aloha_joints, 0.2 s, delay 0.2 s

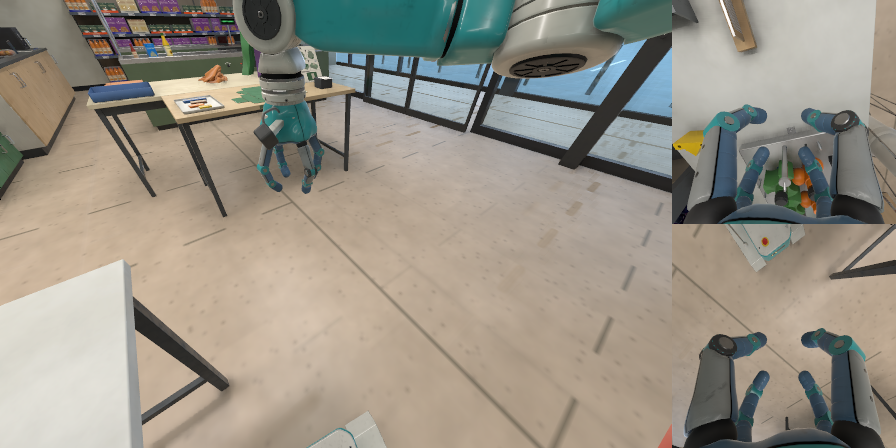R joints 62 27 -59 77 66 -92 44, 499 -118 1016, 0 0 -100, 97 23 0, 54, tips 0 -34 123, 34 0 123, 0 34 123, -34 0 123. L joints 21 95 -49 132 -106 64 1, 270 417 1015, 1 0 -100, 67 -74 1, 54, tips 0 34 123, 33 0 123, 0 -34 123, -33 0 123. Torso joints 621. Base. Head -25 42. Camera 149 -35 1223, 68 -31 -67, -42 -91 0
[0.373, 1.658, -0.861, 2.299, -1.852, 1.122, 0.012, 0.43, 0.000, 0.034, 0.123, 0.033, 0.000, 0.123, 0.000, -0.034, 0.123, -0.033, 0.000, 0.123, 1.086, 0.470, -1.031, 1.351, 1.157, -1.601, 0.760, 0.43, 0.000, -0.034, 0.123, 0.034, 0.000, 0.123, 0.000, 0.034, 0.123, -0.034, 0.000, 0.123, 0.621, 0.000, 0.000, 0.000, -0.436, 0.732]

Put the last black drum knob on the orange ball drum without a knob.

[0.357, 1.684, -0.861, 2.314, -1.855, 1.094, 0.013, 0.43, 0.000, 0.033, 0.123, 0.033, 0.000, 0.123, 0.000, -0.033, 0.123, -0.033, 0.000, 0.123, 1.089, 0.468, -1.033, 1.370, 1.152, -1.609, 0.778, 0.42, 0.000, -0.033, 0.123, 0.033, 0.000, 0.123, 0.000, 0.033, 0.123, -0.033, 0.000, 0.123, 0.621, -0.002, -0.006, 0.031, -0.434, 0.732]
